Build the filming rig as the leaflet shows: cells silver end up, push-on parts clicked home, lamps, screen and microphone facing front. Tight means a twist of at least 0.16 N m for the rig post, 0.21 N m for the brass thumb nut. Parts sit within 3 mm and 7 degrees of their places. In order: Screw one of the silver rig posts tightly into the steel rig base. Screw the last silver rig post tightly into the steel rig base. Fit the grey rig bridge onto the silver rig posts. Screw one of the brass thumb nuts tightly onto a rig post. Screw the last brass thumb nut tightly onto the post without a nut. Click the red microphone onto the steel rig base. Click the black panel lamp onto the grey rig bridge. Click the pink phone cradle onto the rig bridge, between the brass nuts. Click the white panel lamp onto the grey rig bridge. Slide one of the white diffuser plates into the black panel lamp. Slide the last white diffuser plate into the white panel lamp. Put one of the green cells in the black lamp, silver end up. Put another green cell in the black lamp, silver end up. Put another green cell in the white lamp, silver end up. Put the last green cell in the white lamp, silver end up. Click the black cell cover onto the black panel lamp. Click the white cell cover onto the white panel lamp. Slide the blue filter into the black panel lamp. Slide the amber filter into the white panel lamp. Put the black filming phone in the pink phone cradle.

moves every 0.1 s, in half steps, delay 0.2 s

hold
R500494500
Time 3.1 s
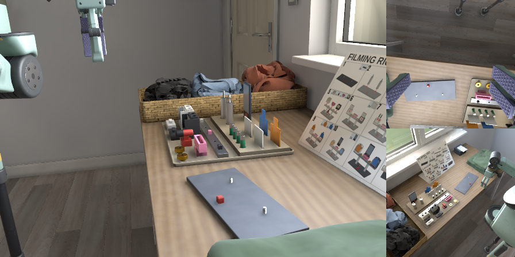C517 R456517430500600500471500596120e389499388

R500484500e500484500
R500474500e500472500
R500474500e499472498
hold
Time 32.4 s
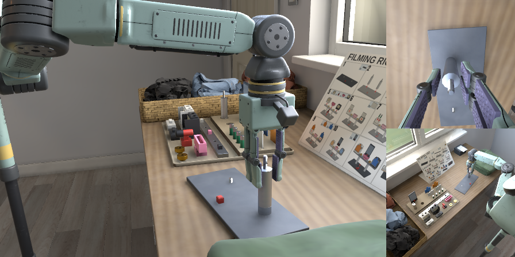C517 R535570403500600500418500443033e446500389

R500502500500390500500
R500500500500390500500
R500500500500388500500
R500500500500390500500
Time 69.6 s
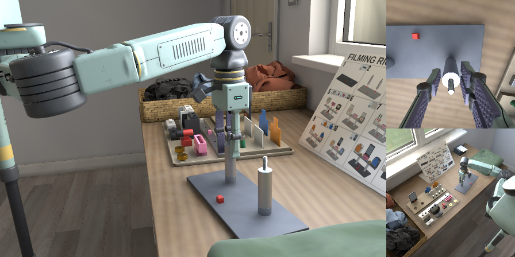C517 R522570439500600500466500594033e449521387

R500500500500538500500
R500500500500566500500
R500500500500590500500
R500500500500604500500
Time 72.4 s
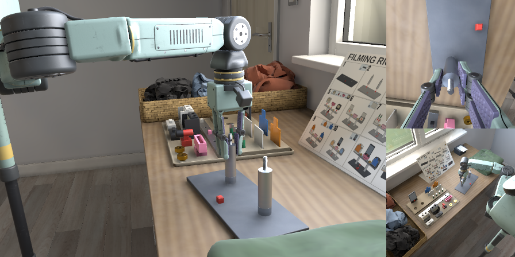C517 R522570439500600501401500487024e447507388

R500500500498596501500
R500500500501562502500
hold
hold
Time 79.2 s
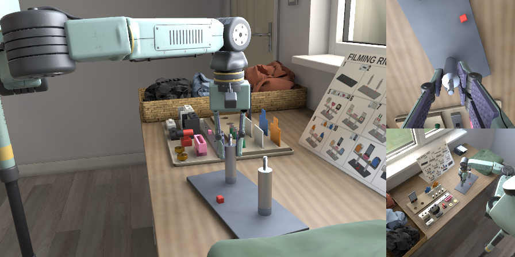C517 R522570439500600501403500525024e447506388

hold
hold
R500500500500500500500
R500500500500496500510
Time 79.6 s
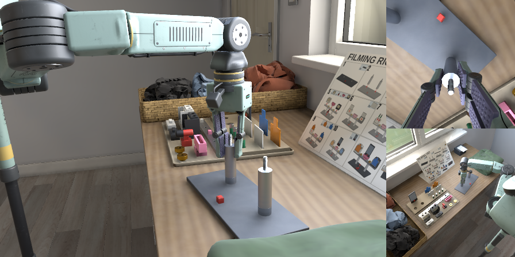C517 R522570439500600500414500550024e447505388

R500500500500478500509
R500500500500454500500
R500500500500426500500
R500500500500408500500
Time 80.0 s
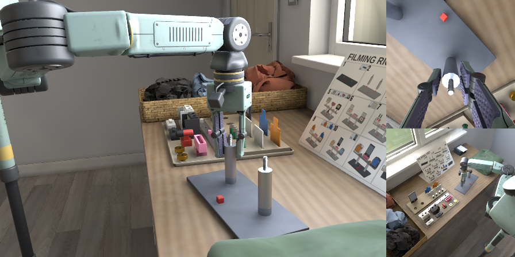C517 R522570439500600500406500535033e447505388

R500500500500400500500e502522496
R500500500500398500500
R500500500500394500500
R502500499500398500500
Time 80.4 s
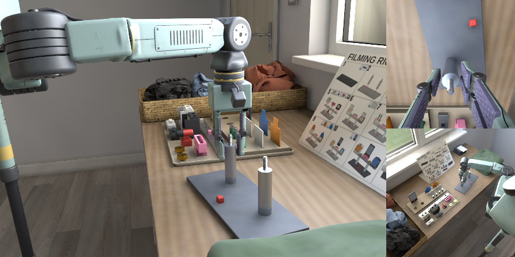C517 R522570439500600500407500464033e447509387

R500500500500398500500
R500500500502398499500
R500500500502396499500
R500500500500396500500
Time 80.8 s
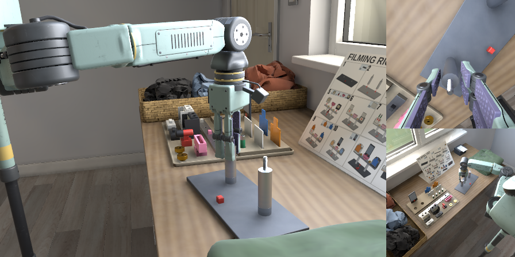C517 R522570439500600501458500409033e448512387

R500500500500398500500
R500500500500398500500
R500500500500398500500e502516499
R500500500500396500500
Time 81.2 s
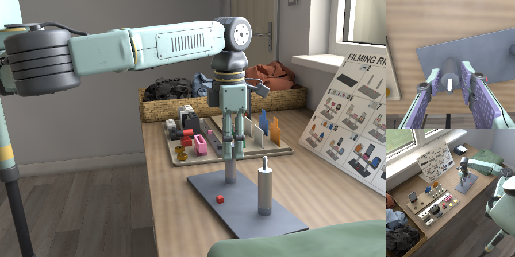C517 R522570438499600500532501405033e448514387

R500502500500396500500
R500500500502398499500
R500500500502396499500
R500500500499396498500
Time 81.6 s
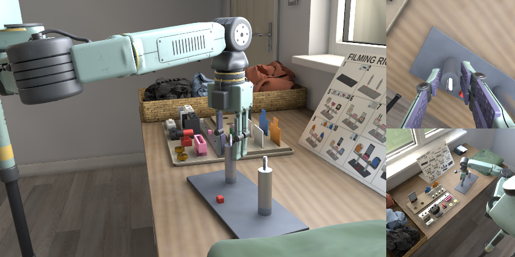C517 R522570438500600501593501464033e448517387

R500500500499398498500
R500500500500398500500
R500500500500398500500
R500500500500398500500
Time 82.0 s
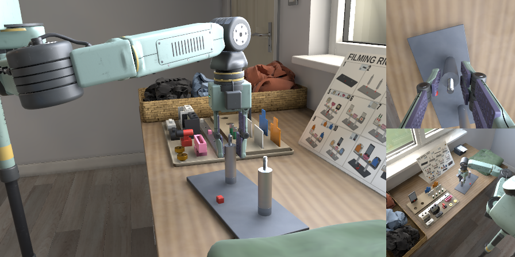C517 R522570438500600500592500540033e448518387

R500500500500398500500
R500500500500396500500e503514501
R500500500500398500500
R500500500500404500500
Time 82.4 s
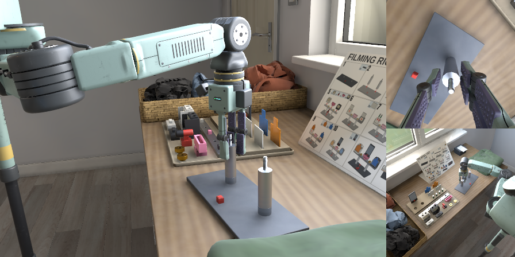C517 R522570438500600500539500592033e449520387

R500500500500438500500
hold
hold
hold
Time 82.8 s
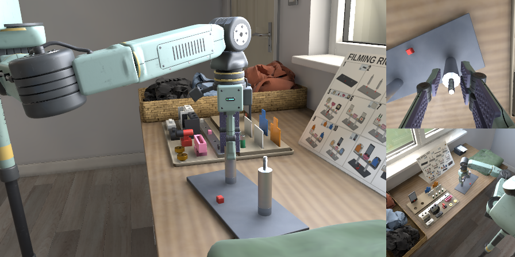C517 R522570438500600500503500600033e449521387

R500500500500516500481
R500500500500538500500
R500500500500566500500
R500500500500590500500
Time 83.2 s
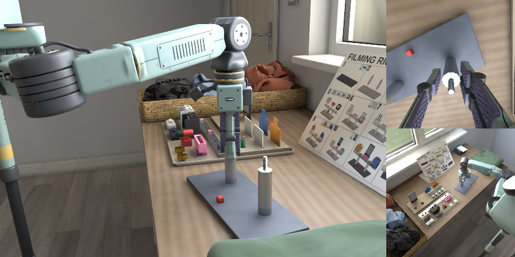C517 R522570438500600500516500599027e449521387

R500500500500602500500
R500500500500602500500
R500500500498606501500
R500500500498604501500e500498500
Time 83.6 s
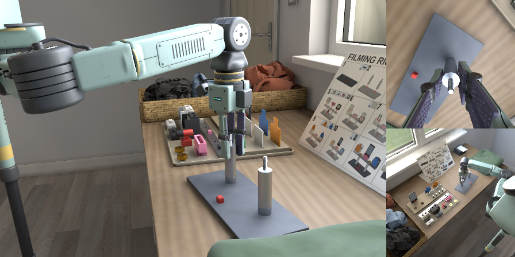C517 R522570439500600500582500557024e448519387

R500500500500606500500
R500500500500604500500
R502500499500604500500
R502500499501606502500
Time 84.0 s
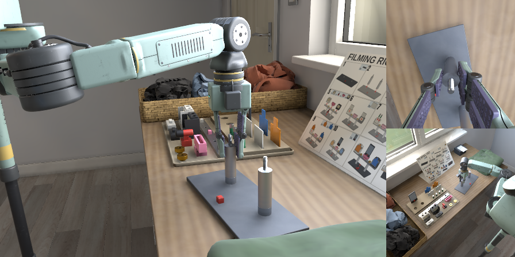C517 R522570439500600500598500482024e448518387

R502500499501604502500
R502500499499604503500
R502500499498606501500
R502500499500604500500e501494502
